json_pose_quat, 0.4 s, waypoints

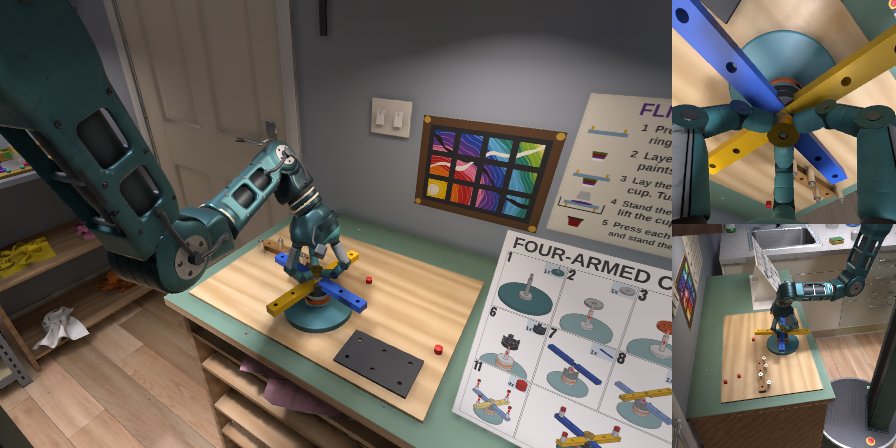R 419 124 95, 0 -1 -100, -55 83 0, 21, tips 0 -19 135, 15 9 135, -17 10 135. Base. Camera 115 -361 547, 51 70 -50, 80 -59 -1
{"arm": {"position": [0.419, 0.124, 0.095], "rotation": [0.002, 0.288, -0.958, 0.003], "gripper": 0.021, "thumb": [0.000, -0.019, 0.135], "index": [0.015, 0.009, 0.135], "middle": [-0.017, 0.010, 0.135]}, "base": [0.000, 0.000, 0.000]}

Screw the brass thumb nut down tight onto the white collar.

{"arm": {"position": [0.420, 0.124, 0.097], "rotation": [0.002, 0.251, -0.968, 0.002], "gripper": 0.005, "thumb": [0.000, -0.002, 0.123], "index": [-0.007, -0.003, 0.115], "middle": [0.007, -0.004, 0.114]}}
